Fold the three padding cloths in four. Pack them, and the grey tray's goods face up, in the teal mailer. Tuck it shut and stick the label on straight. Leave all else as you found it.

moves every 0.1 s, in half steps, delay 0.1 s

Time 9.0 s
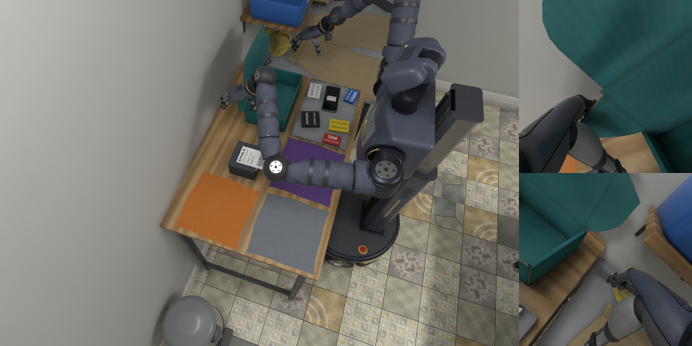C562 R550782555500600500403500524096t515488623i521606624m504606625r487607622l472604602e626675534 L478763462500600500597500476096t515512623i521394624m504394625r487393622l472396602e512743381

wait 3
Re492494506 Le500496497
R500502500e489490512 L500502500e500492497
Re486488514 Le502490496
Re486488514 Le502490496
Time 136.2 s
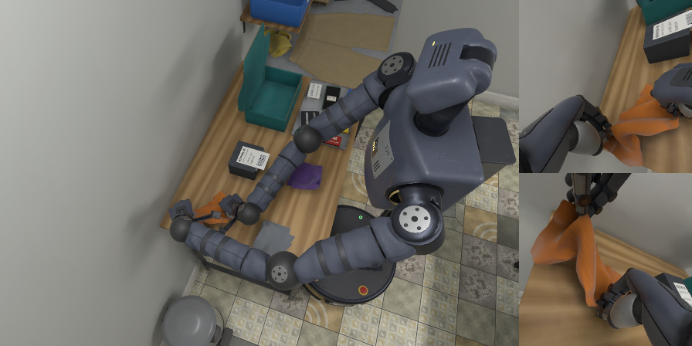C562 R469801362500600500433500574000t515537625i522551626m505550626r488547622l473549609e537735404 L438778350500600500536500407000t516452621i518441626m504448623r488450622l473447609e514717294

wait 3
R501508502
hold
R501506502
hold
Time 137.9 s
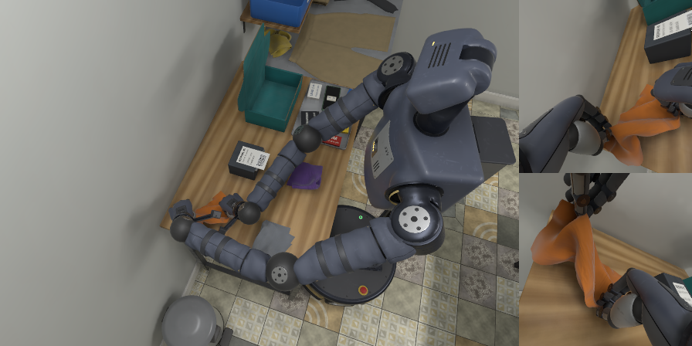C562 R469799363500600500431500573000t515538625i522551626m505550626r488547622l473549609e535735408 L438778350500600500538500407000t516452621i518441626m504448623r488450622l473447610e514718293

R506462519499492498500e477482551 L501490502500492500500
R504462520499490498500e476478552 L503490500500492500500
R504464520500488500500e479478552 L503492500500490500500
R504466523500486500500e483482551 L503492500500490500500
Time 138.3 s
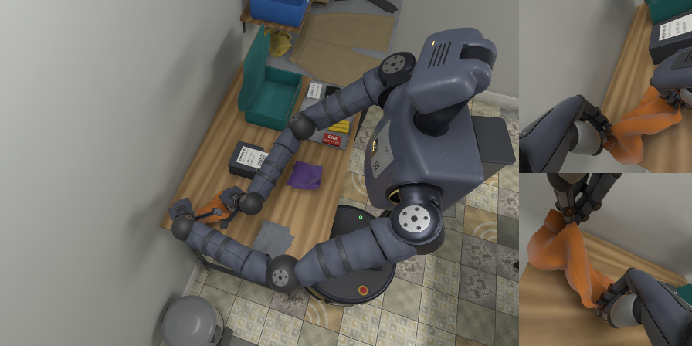C562 R470791367500600500426500568000t515538625i522551626m505550626r488547622l473549609e531731419 L438776350500600500543500410000t516452621i518441626m504448623r488450622l473447609e515717290

R501468526500484500500 L504490502500490500500
R499472527500482500500 L504490502500488500500
R496474527499482498500 L504490502500488500500
R492474528500482497500 L506490500500488500500
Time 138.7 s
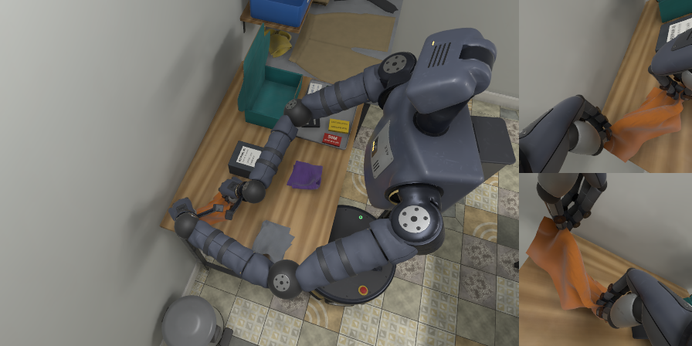C562 R470786372500600500419500559000t515538625i522551626m505550626r488547622l473549609e529728430 L439774351500600500550500413000t516452621i518441626m504448623r488450622l473447610e516717287

R489476527502482499500 L504488502500488500500
R488476526500482500500 L504488502500488500500
R489478525500482500500 L506490500500488500500
R488478526500482500500 L506490500500488500500
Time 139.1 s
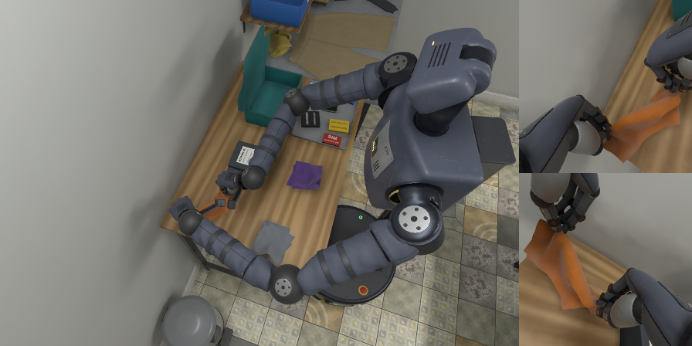C562 R468780379501600500411500546000t515538625i522551626m505550626r488547622l473549609e529725438 L440772351500600500559500419000t516452621i518441626m504448623r488450622l473447610e516716284

R488478523500482500500 L506492500500488500500e501492486
R488480523500482500500 L504492502500488500500e501492489
R487480522500482500500 L504492502500488500500e502494490
R486480520498482501500 L504494502500490500500
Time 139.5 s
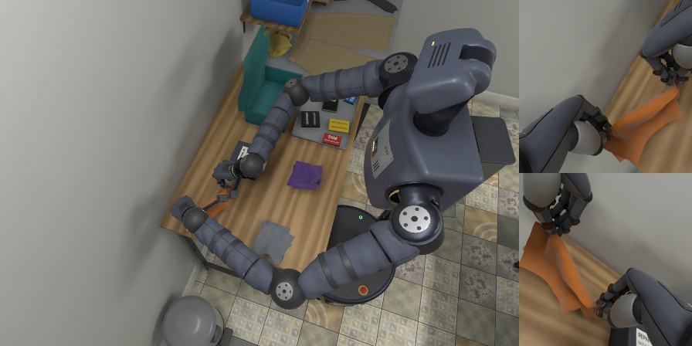C562 R466776383501600500406500535000t515538625i522551626m505550626r488547622l473549609e529722446 L441770351500600500565500424000t516452621i518441626m504448623r488450622l473447609e517715282

R486480520498484501500 L506494500500490500500
R484482521500484500500 L506494500500488500500
R484482519500482500500 L503494500500488500500
R484484519500482500500 L503494500500490500500
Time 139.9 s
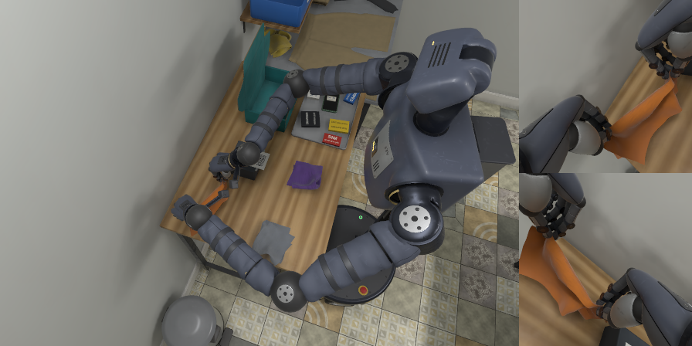C562 R462772388500600500403500523000t515538625i522551626m505550626r488547622l473549609e529719452 L442769351500600500571500430000t516452621i518441626m504449623r488450622l473447610e517714281

R485486516500484500500 L504494502500490500500l500501500
R483488514500486500500 L504496502500492500500
R488490510500490500500 L503498500500494500500
R491492508500492500500 L502498499500496500500
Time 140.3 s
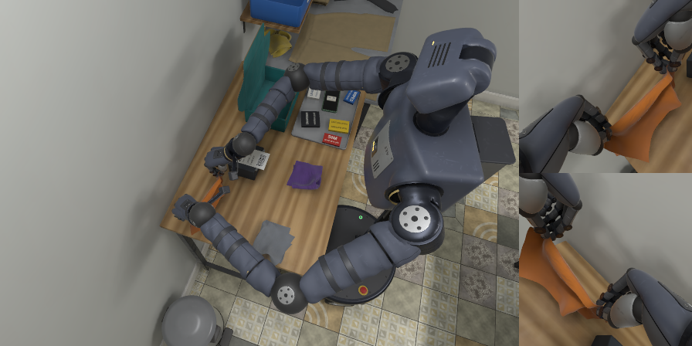C562 R459769391500600500401500512000t515538625i522551626m505550626r488547622l473549609e530716455 L442768351500600500575500434000t516452621i518441626m504449623r488450622l473448610e517714280

hold
L501500502500498500500
hold
hold
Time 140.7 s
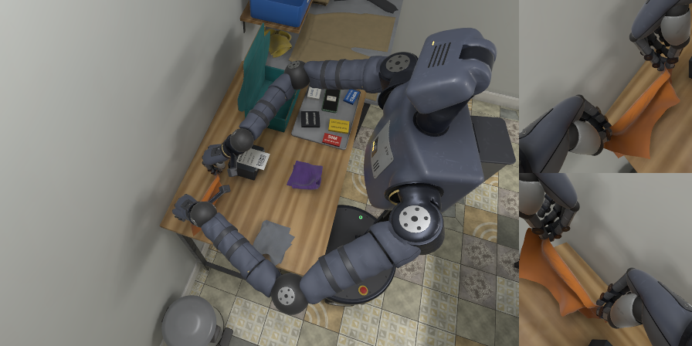C562 R458769391500600500400500509000t515538625i522551626m505550626r488547622l473549609e530716456 L442768351500600500577500436000t516452621i518441626m504449623r488450622l473448609e517714280

hold
hold
hold
hold
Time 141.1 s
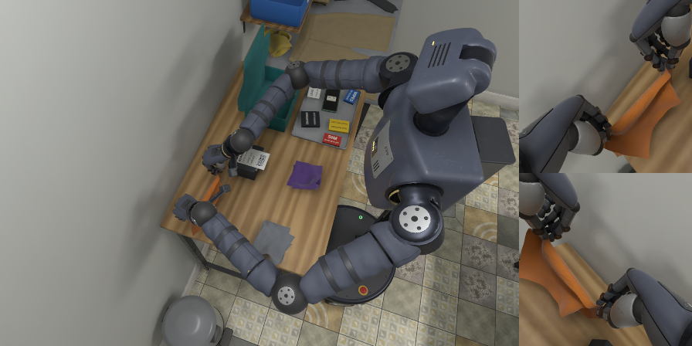C562 R458769391500600500400500509000t515538625i522551626m505550626r488547622l473549609e530716456 L442768351500600500577500436000t516452621i518441626m504449623r488450622l473448609e517714280

hold
hold
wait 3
R507498499 L507496496
R516494497 L516494494
